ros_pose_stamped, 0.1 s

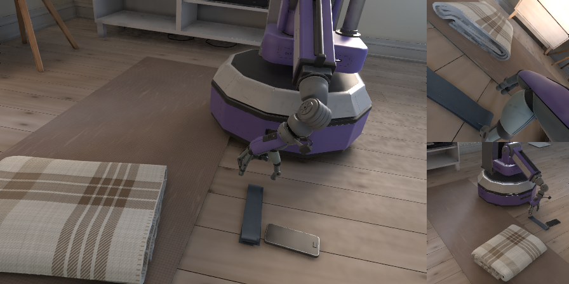R 495 -76 87, 0 0 -100, 2 -100 0, 76, tips 15 3 122, 23 93 122, 6 93 123, -8 31 78, -18 32 70. Camera 1235 -108 635, -84 -12 -53, -19 98 8
pose: {position: {x: 0.4952, y: -0.0763, z: 0.0868}, orientation: {x: -1.000, y: -0.011, z: 0.002, w: 0.000}}
gripper: {position: 0.0756}
thumb: {thumb_x: 0.0152, thumb_y: 0.0025, thumb_z: 0.1218}
index: {index_x: 0.0234, index_y: 0.0931, index_z: 0.1219}
middle: {middle_x: 0.0061, middle_y: 0.0932, middle_z: 0.1230}
ring: {ring_x: -0.0085, ring_y: 0.0310, ring_z: 0.0783}
little: {little_x: -0.0184, little_y: 0.0319, little_z: 0.0704}

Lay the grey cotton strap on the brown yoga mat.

pose: {position: {x: 0.4929, y: -0.0756, z: 0.0808}, orientation: {x: -1.000, y: -0.011, z: 0.002, w: 0.000}}
gripper: {position: 0.0752}
thumb: {thumb_x: 0.0153, thumb_y: 0.0023, thumb_z: 0.1218}
index: {index_x: 0.0234, index_y: 0.0912, index_z: 0.1223}
middle: {middle_x: 0.0060, middle_y: 0.0934, middle_z: 0.1227}
ring: {ring_x: -0.0086, ring_y: 0.0310, ring_z: 0.0786}
little: {little_x: -0.0181, little_y: 0.0320, little_z: 0.0707}
